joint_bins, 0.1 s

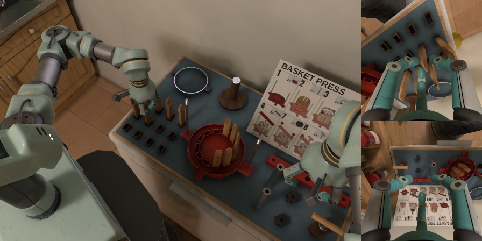R joints 121 46 -97 91 -117 132 102, 488 -285 363, 0 0 -100, 23 97 0, 44, tips 0 -30 146, 26 15 146, -26 15 147. L joints 77 58 -78 126 -133 116 136, 395 265 125, 0 0 -100, -30 95 0, 22, tips 0 26 146, 13 -8 147, -13 -8 146. Torso joints 408. Base. Camera 141 -289 990, 31 42 -85, 78 -63 -3

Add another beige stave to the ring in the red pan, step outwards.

128 128 128 128 128 128 128 79 128 128 128 128 128 128 128 128 128 128 128 128 128 128 128 128 35 128 126 128 126 129 128 130 129 128 128 128 128 128
